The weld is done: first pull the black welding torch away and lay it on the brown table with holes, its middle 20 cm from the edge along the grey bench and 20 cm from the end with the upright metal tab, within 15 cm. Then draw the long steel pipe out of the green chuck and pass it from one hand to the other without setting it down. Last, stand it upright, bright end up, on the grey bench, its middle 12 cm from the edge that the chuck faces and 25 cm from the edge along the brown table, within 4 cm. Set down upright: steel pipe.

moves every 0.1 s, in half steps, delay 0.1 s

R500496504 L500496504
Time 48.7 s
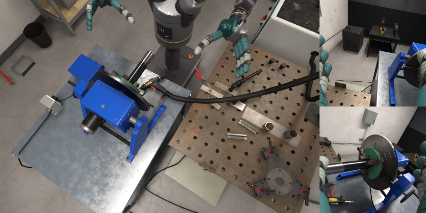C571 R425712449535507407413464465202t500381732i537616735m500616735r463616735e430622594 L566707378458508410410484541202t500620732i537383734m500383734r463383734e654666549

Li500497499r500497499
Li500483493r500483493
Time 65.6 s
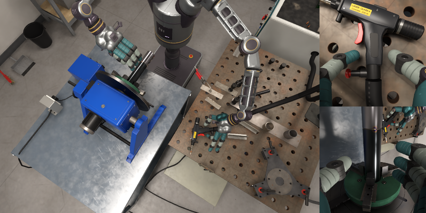C571 R445746404549582470570443457098t500436732i537562734m500562734r463562734e422635534 L582887329446584489489506599066t500551732i537336707m500457734r463336706e632763439

R504508500i500495500m500495500r500495500 L501474503t500514500
R511518497t500505500i500495500m500495500r500495500 L499452502t500504500
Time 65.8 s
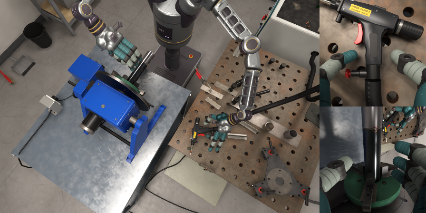C571 R446747403549582470570443457092t500439732i537559734m500559734r463559734e422635533 L583886330446584489489506599081t500559732i537336707m500450734r463336706e632762439

R516524493t500505500i500495500m500495500r500495500 L495432501t500496500
R518532489t500503500i500498500m500498500r500498500 L489414503t500493500
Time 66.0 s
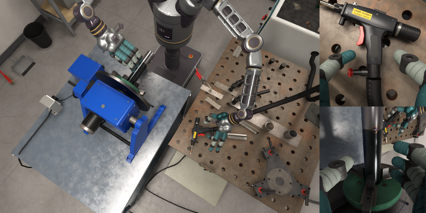C571 R447749402549582471570443457087t500441732i537556735m500556735r463556735e421636532 L582880329447584488489507599087t500562732i537336707m500448734r463336706e634759440

R519536488t500510498i500495499m500495499r500495499 L479402504502498501500
R521540487497502501500t500503500i500499500m500499500r500499500 L466396503501498503500
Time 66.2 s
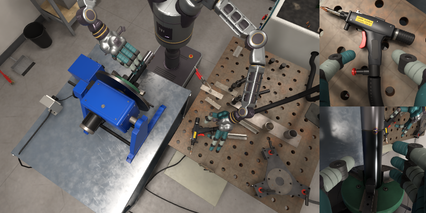C571 R449753401549582471570443457083t500443732i537554734m500554734r463554735e421637530 L581872330447584488488507599083t500558732i537336707m500447734r463336706e637753441

R519538488t500508499i500495500m500495500r500495500 L454396504501498503500
R518534489t500497501i500500501m500500501r500500501 L442400504502496504500
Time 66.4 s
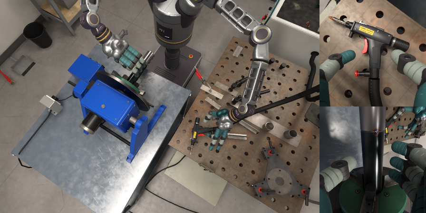C571 R452758399549582470570443457077t500447731i537553734m500553734r463553734e421639527 L577861330447584487487507599081t500557732i537336707m500447734r463336706e640744442

R514526492i500501500m500501500r500501500 L435400502502496504500
R509518496i500502500 L432402503502496504500
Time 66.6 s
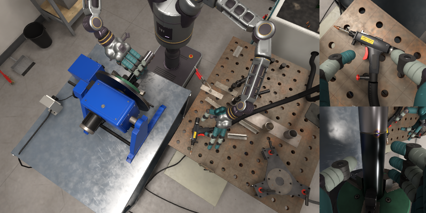C571 R454762397549582470570443457075t500448731i537551735m500551735r463551735e421640524 L570851330447584486484507598081t500556732i537336707m500447734r463336706e641736443

R507510500498500499500t500504500i500496500m500496500r500496500 L431402504501496505500
L431402504501496505500e484446488
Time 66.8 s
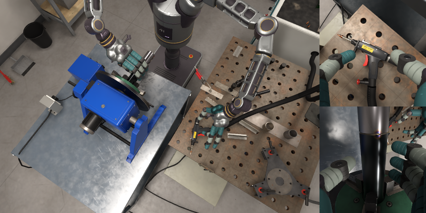C571 R455764396549582470570443457079t500445732i537552735m500553734r463553734e421641523 L563841330447584485482506598081t500556732i537336707m500447734r463336706e641728442

Rt500505500i500495500m500495500r500495500 L431402504501496505500e481444489
Rt500505500i500495500m500495500r500495500 L431402504502496504500e477448487
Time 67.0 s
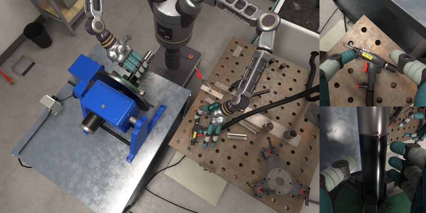C571 R455764396549582470569442457071t500449732i537549735m500549735r463549735e421642522 L556831330447583484479506598081t500556732i537336707m500447734r463336706e640721442

Rt500505500i500495500m500495500r500495500 L431404504502496504500e475448488
Rt500505500i500495500m500495500r500495500 L431404504501496505500e475450491
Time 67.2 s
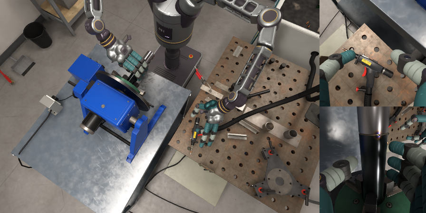C571 R455764396549582470569442457066t500452732i537546735m500546735r463546735e421641523 L549821330447583483477505597081t500556732i537336707m500447734r463336706e638713442

Rt500505500i500495500m500495500r500495500 L433404505501496505500
Rt500505500i500495500m500495500r500495500 L433404505502496504500
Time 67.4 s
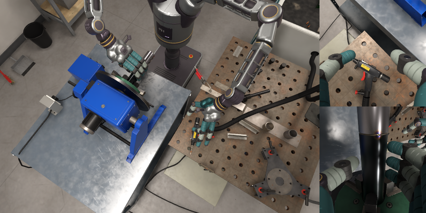C571 R455764396549582470569442457060t500454732i537543735m500543734r463543734e421641523 L541811330446582482474504597081t500556732i537336707m500447734r463336706e636706441

Rt500505500i500495500m500495500r500495500 L431402504501496503500
Rt500505500i500495500m500495500r500495500 L431404504501496503500
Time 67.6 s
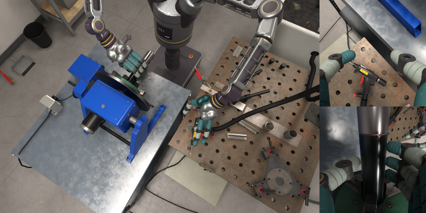C571 R455764396549582470569442457054t500457732i537540735m500540735r463540735e421641523 L534802330446582482472503596081t500556732i537336707m500447734r463336706e633699441

Rt500505500i500501500m500501500r500501500 L433404505501496503500
Rt500505499i500497499m500498499r500498499 L433404505501496503500
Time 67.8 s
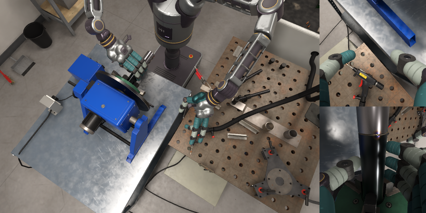C571 R455764396549582470569442457051t500459732i537539735m500539735r463539735e421641523 L527792330446582480470503595081t500556732i537336707m500447734r463336706e629692441

Rt500513496i500492498m500493498r500493498 L430404506500496504500
Rt500520493i500487497m500487497r500487497 L430404506500496504500
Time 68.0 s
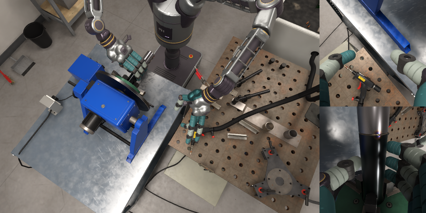C571 R455764396549582470569442457051t500461732i537540735m500540735r463540735e421641523 L520782330446581480468502595081t500556732i537336707m500447734r463336706e626686441

Rt500522493i500486497m500486497r500486497 L433404505501494503500
Rt500522493m500486497r500486497 L433404505501494503500
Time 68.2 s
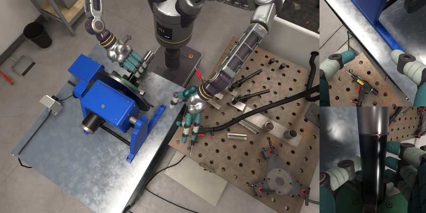C571 R455764396549582469569442457048t500462731i537538734m500538734r463538734e421641523 L512772331445581479466502594081t500556732i537336707m500447734r463336706e622681441

L434408506501496503500
L441418506501496503500
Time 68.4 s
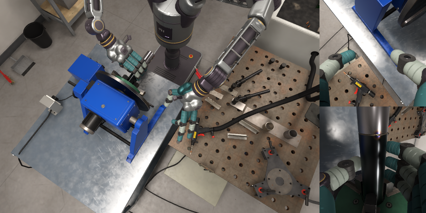C571 R455764396549582469569442457048t500462731i537538735m500538734r463538734e421641523 L505762331445581478463501593081t500556732i537336707m500447734r463336706e617675441

L450430503501496503500
L462446506
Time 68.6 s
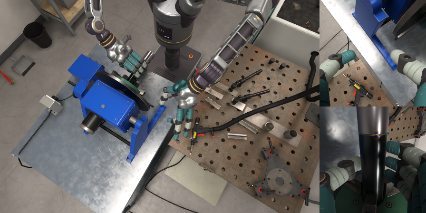C571 R455764396549582469569442457048t500462731i537538735m500538734r463538734e421641523 L499754331445581477462500592081t500556732i537336707m500447734r463336706e613671441

L475460504499498502500
L486478504
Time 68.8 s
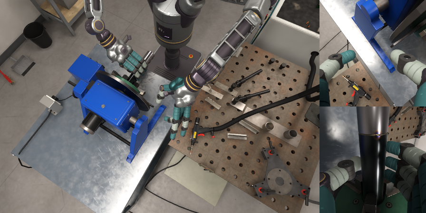C571 R455764396549582469569442457048t500462731i537538735m500538734r463538734e421641523 L495749331445581477461499592081t500556732i537336707m500447734r463336706e610669441

hold
hold
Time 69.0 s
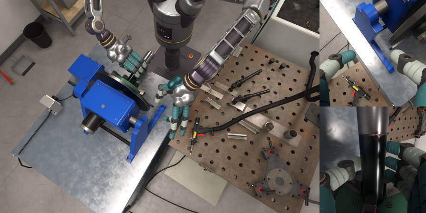C571 R455764396549582469569442457048t500462731i537538735m500538734r463538734e421641523 L494748331445581477460500592081t500556732i537336707m500447734r463336706e609668441

hold
L495500504
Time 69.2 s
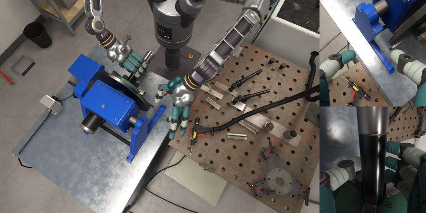C571 R455764396549582469569442457048t500462731i537538735m500538734r463538734e421641523 L494748331445580477461500592081t500556732i537336707m500447734r463336706e609668441

L489506503499500502500
L478514501
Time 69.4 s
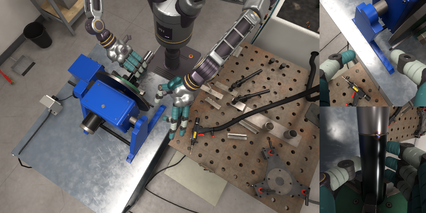C571 R455764396549582469569442457048t500462731i537538735m500538734r463538734e421641523 L494748331445580477461499592081t500556732i537336707m500447734r463336706e609668441

L471522502497500501500
L468528503
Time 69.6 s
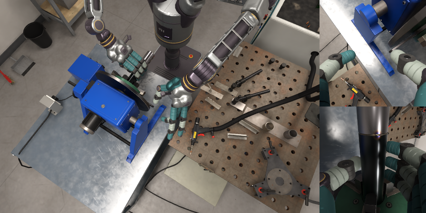C571 R455764396549582469569442457048t500462731i537538735m500538734r463538734e421641523 L491751331444580477461499592081t500556732i537336707m500447734r463336706e608669440

L471530502
L480530502
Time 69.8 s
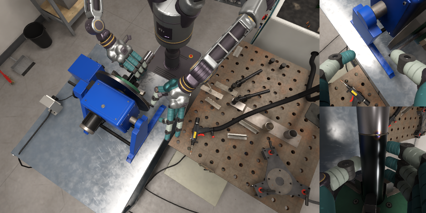C571 R455764396549582469569442457048t500462731i537538735m500538734r463538734e421641523 L488754330444580476461500592081t500556732i537336707m500447734r463336706e607671438

L489528503
L495524504e504530484
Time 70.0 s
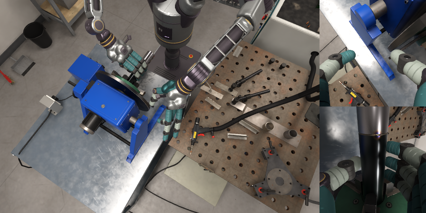C571 R455764396549582469569442457048t500462731i537538735m500538734r463538734e421641523 L486758330444580476461500592081t500556732i537336707m500447734r463336706e606672436

L498528503t500499500e508536482
L497536501e504530484
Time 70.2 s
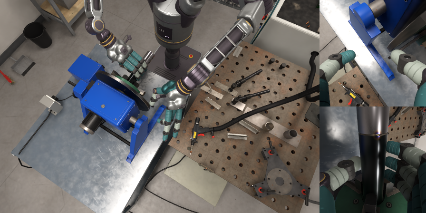C571 R455764396549582469569442457048t500462731i537538735m500538734r463538735e421641523 L486759331444579477461499592082t500557732i537336707m500447734r463336706e607674435

L497538498e497518489
L496528500496498500500t500497500e495510493
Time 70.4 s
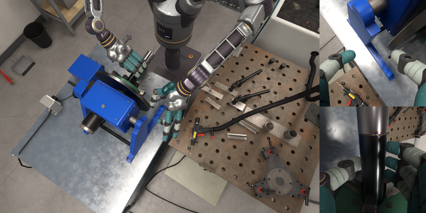C571 R455764396549582469569442457048t500462731i537538735m500538734r463538735e421641522 L486764331444580478462498592082t500558732i537336707m500447734r463336706e608678434

L499516502
L501510503t500496500
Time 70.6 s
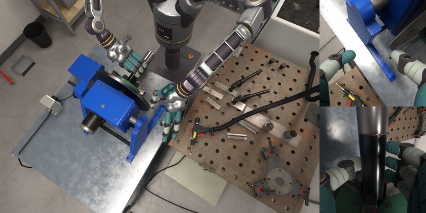C571 R455764396549582469569442457048t500462731i537538735m500538735r463538735e421642523 L485767331443579477462499592082t500557732i537336707m500447734r463336706e608679433

L501506503
R501496510 L502500508
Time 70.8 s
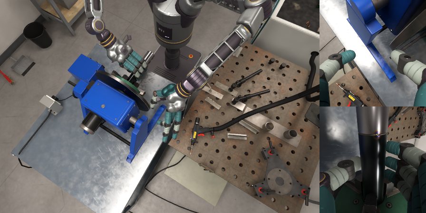C571 R455764396549582469570442457048t500461731i537538735m500538735r463538735e421641523 L486768331443579477461499592081t500557732i537336707m500447734r463336706e608679433

R504496516 L507498516t500497500
R514494529 L514498529
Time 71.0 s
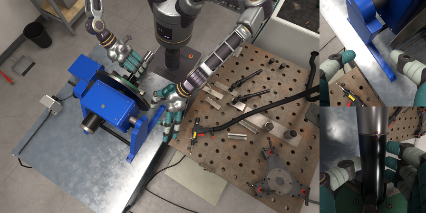C571 R455764396549582469570442457048t500462731i537538735m500538735r463538735e421641523 L486768331444579476461500592079t500555732i537336707m500447734r463336706e608679434

R524494543 L518500538t500500501
R533494556 L519516536t500501500
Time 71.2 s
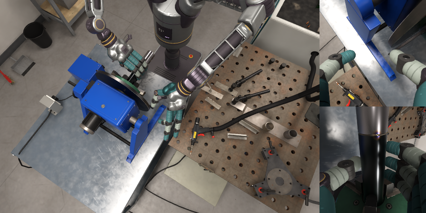C571 R456764398549582469570442457048t500462731i537538735m500538735r463538735e421640525 L488769333444579476461500592078t500554732i537336707m500447734r463336706e610677436

R534494561 L513532526
R532496557 L506552513
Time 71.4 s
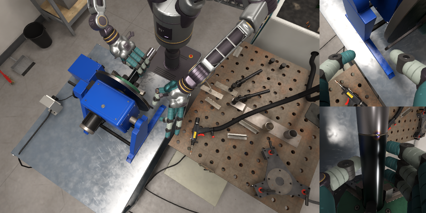C571 R460764404549582469570442458048t500461731i537537735m500538735r463538735e421638528 L490771337444579475460501592079t500554732i537336707m500447734r463336706e612676438

R533496556 L500560504t500501500
R530492552 L494558499
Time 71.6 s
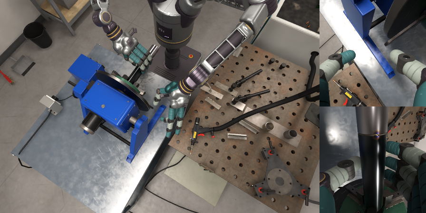C571 R463765409548582468570442458048t500461732i537537735m500538735r463538735e422636532 L490778338444579476461500592079t500555732i537336707m500447734r463336706e613678437

R529490551 L489546496
R524490546 L480524486
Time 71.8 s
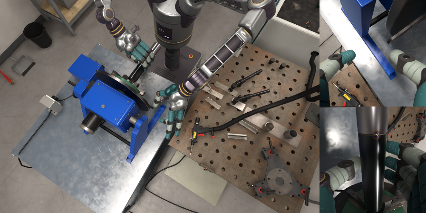C571 R466765414548582468570442458048t500461732i537537735m500537735r463537735e423633536 L489784337444579476461500592080t500555732i537336707m500447734r463336706e613682435

R519492539 L474506481e476530470
R513492526 L476494482e481532473
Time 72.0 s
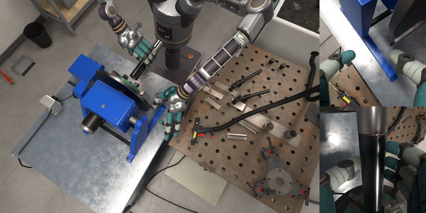C571 R469765419548582468569442457048t500461732i537537735m500537735r463537735e424632540 L487787335443579476461500592080t500555732i537336707m500447734r463336706e612685433

R507492516 L484494488e488524481
hold
